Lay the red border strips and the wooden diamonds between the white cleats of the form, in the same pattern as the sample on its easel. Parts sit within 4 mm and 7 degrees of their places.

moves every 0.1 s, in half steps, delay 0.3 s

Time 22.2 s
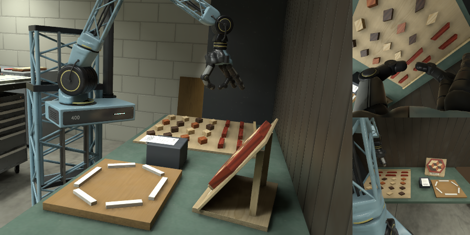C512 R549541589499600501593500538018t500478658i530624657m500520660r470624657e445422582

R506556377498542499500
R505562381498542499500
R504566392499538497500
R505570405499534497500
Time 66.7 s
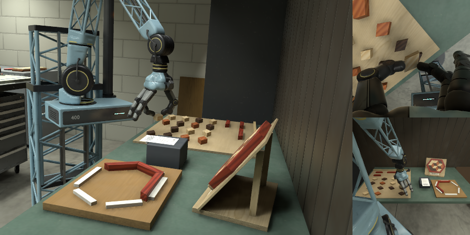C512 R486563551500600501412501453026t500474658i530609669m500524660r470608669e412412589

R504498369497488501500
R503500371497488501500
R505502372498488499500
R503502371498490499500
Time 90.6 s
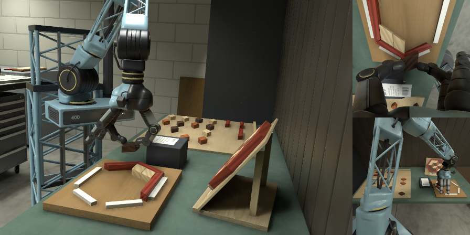C512 R471567458500600500403499522026t500473658i530614666m500522660r470609669e458434557

R500514500
hold
hold
hold
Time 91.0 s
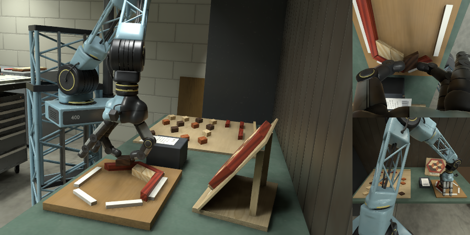C512 R469573452500600500403500524026t500473658i530614666m500522660r470609669e461439548

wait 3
R500502500500502500500
R503504499
R504506497500504500500
R504506497500504500500
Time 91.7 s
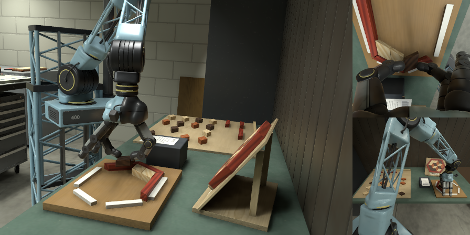C512 R469573452500600500403500524026t500473658i530614666m500522660r470609669e461439548

R503508499
R502508501500502500500
R500510500
R502510501
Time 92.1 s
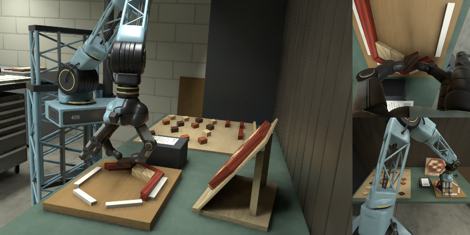C512 R470575451500600500404500526026t500473658i530614666m500522660r470609669e462440548

R502510501
R503510504
R501510503
R501508503
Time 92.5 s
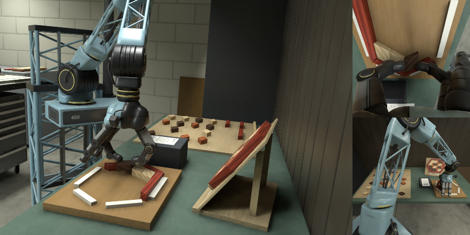C512 R470577452500600500404500527026t500473658i530614666m500522660r470609669e463441547

R500506500
hold
hold
hold
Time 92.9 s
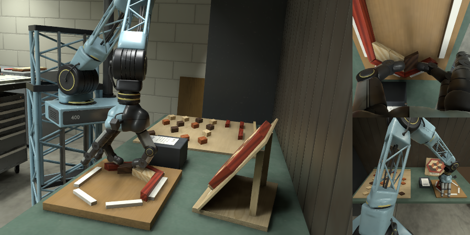C512 R471579452500600500404500527026t500473658i530614666m500522660r470609669e464442547

hold
Rt500501499m500499500
Rt500501500m500499500
Rt500499500m500501500
hold
Rt500498500m500502500
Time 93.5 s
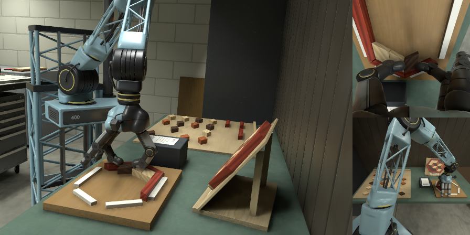C512 R471579452500600500404500527026t500473658i530614666m500523660r470609669e464442547

Rt500497500m500502500
Rt500495500m500503500
Rm500503500
Rt500496500m500503500
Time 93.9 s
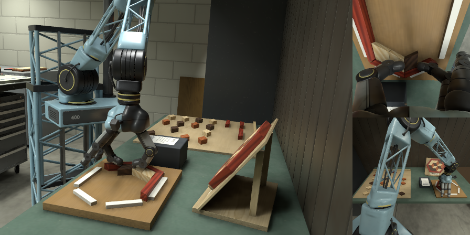C512 R471579452500600500404500527028t500472658i530614666m500524660r470609669e464442547

Rt500499500
Rm500502500
Rt500502500
hold
hold
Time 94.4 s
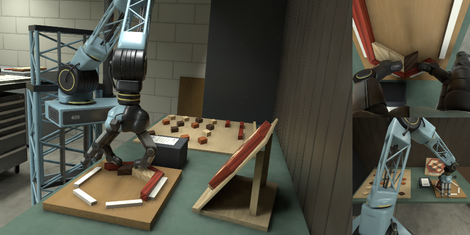C512 R471579452500600500404500527036t500468657i530614666m500527660r470609669e464442546

R500482504500498500500
R505462513500496500500t500501500i500510491r500516488
R521446541500484500500t500502500i500508493m500497499r500514490
R537446568500470500500i500501499m500496499r500504497
R548454586500452500500t500501500i500504497m500499500r500504497
R548466591500440500500i500504497m500501501
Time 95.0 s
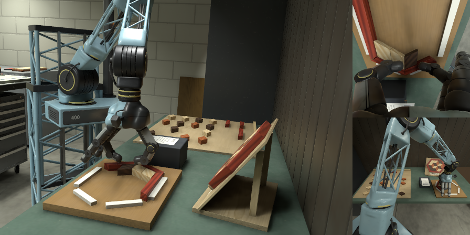C512 R471575453500600500403500526035t500470657i530616664m500528660r470613666e462440549

R548478591500436500500m500502501
R550486592502434501500
R550488592502434501500r500501499
R549490589502434501500
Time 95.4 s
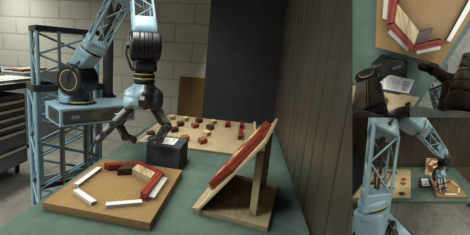C512 R482565472500600499401500488032t500471657i530624657m500526660r470623658e452428565

R548494591502434501500
R550496592500434500500
R549498594500434500500
R547496593503434499500e485490528
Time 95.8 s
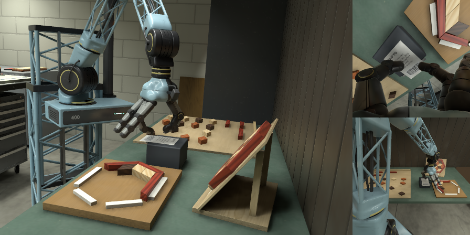C512 R491563488500600499415500448032t500471657i530625657m500527660r470624657e447424571

R548498591502436501500e488494525
R550500592502436501500e490494522
R548500591500434500500
R549502589501434498500
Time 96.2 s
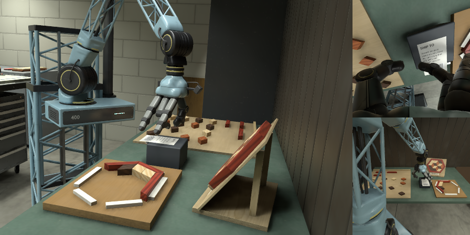C512 R503562510500600500455500411032t500471657i530625657m500527660r470624657e442421578

R550502592503434499500
R550504592502434501500
R548504591500434500500
R548506591501434498500
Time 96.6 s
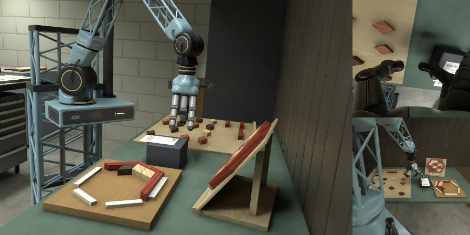C512 R513563527500600499496499400032t500471657i530625657m500527660r470624657e441420581

R548510591503436499500
R548514591502436501500
R551520594500442500500
R549524594501452498500
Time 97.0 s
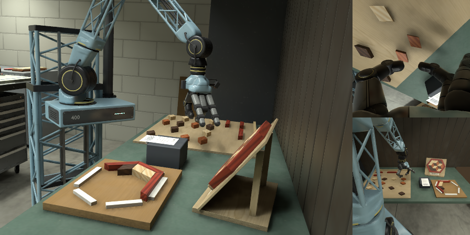C512 R524564546500600499544499410032t500471657i530625657m500527660r470624657e442421584

R541534579503468499500
R531540556502482501500
R516538532
R506528511
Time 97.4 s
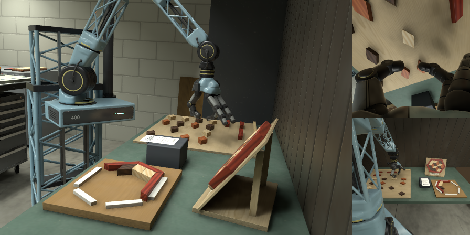C512 R534568566500600499577500436032t500471657i530625657m500527660r470624657e448423588

R500516500
R499506497501500498500
R500500500
hold
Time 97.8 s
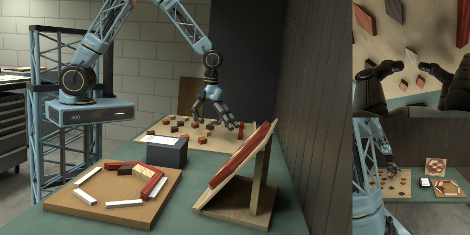C512 R539575574499600500582501443032t500471657i530625657m500527660r470624657e456427589

hold
hold
R498510499
R497522501500502500500e514508509
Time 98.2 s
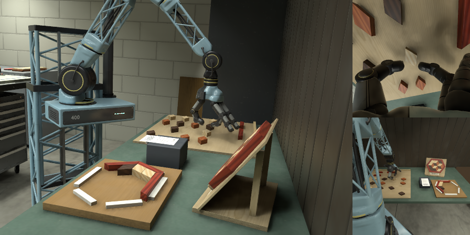C512 R539576573500600500582500443032t500471657i530625657m500527660r470624657e456427589

R499528502
R499524502498502499500
R500518500
R499512502
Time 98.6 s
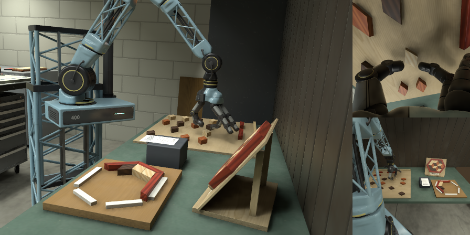C512 R539579574500600500582500443032t500471657i530625657m500527660r470624657e457428590

R500506500
R500502500
R500500500
Rt500502500m500498500
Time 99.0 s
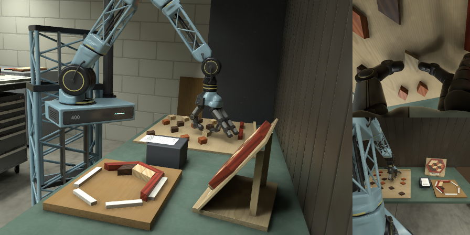C512 R539583574500600499581500442032t500471657i530625657m500527660r470624657e460430590

Rt500505500m500495500
Rm500495500
Rm500495500
Rt500499500m500498499
Rt500500499i500497503m500496498r500495505
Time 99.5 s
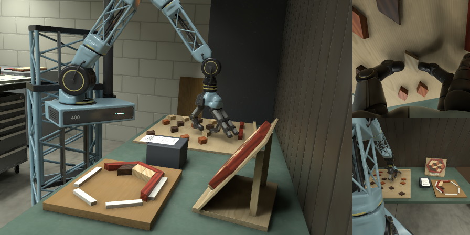C512 R539583574500600499581499442027t500474657i530625657m500524660r470624657e460430590

Ri500494505r500493506
Rt500502499i500493506r500493506
Ri500494505r500494505
Ri500494504r500494504
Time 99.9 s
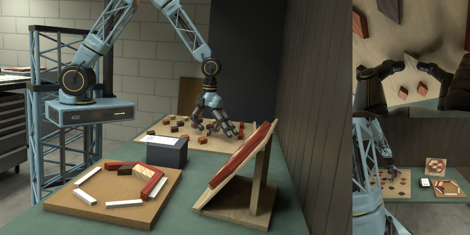C512 R539583574500600499581499442026t500473658i530622660m500523660r470621661e460430590

Ri500496503r500497502
R500496500t500503499i500497502r500498501
R500482500i500495503r500496503
R496462494
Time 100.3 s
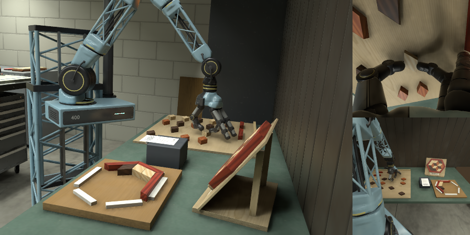C512 R539583574500600499581499442026t500473658i530614666m500523660r470613666e460430590

R488440470
R477430441500498500500i500498501r500499500
R467438410502494501500
R460454391502492501500
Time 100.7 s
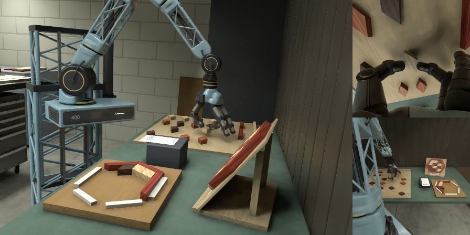C512 R538577573500600499582499442026t500474658i530609668m500523660r470610669e457428590

R456468380500490500500r500499501
R456476378499490502500
R454484377499490502500
R456488376499490502500
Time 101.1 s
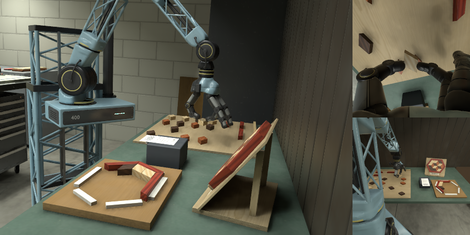C512 R531566554501600500584499446026t500474658i530608669m500523660r470609668e447423584

R454490377500490500500
R454494377500490500500
R454498377499490502500
R456498376499490502500
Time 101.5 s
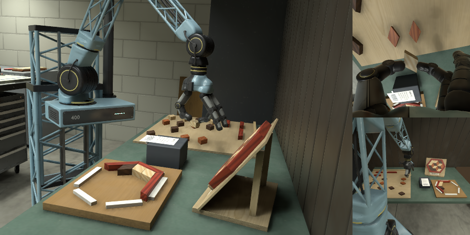C512 R521562528500600500588500453026t500474658i530608669m500523660r470608670e442421575

R456498376498490499500e506512454
R454500377498490499500
R454502377500490500500
R454504377499490502500
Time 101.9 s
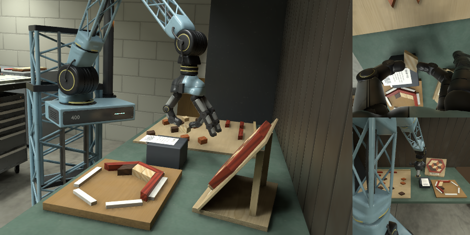C512 R511561502500600501592500460026t500474658i530608669m500523660r470608670e441423565

R455504375497490501500
R456506378498490499500
R454508377500490500500
R454512377500490500500
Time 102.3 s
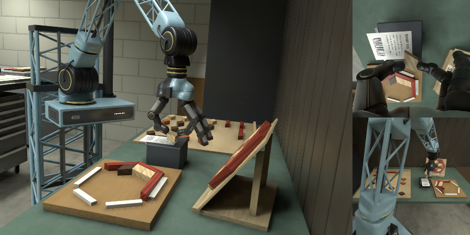C512 R501562476500600501594500467026t500474658i530608669m500523660r470608670e442427553

R458516386498492499500
R460522395498494499500
R467528414
R477534436e511534459
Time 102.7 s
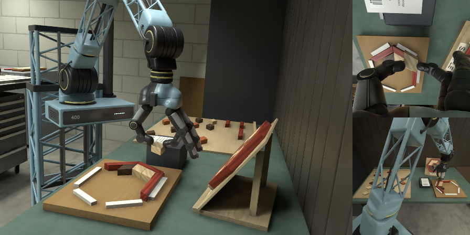C512 R490564447500600501597500475026t500474658i530608669m500523660r470608670e442435534

R487532465
R497528488
hold
R499504502
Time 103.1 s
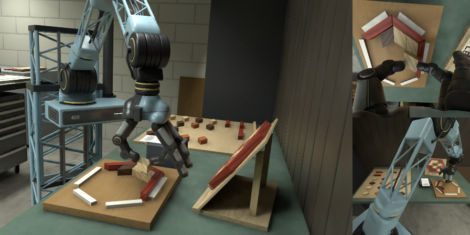C512 R484570434500600501597500476026t500474658i530608669m500523660r470608670e443441525

hold
hold
R500500500
hold
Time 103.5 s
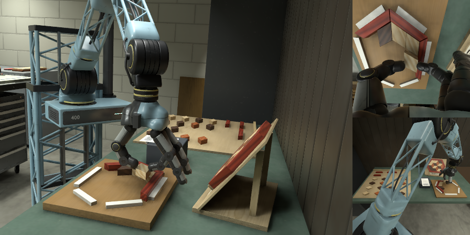C512 R484573433500600501597500476026t500474658i530608669m500523660r470608670e443443523

hold
R500502500
R499506497
R500508496
R500508496
R499508497
R499510497
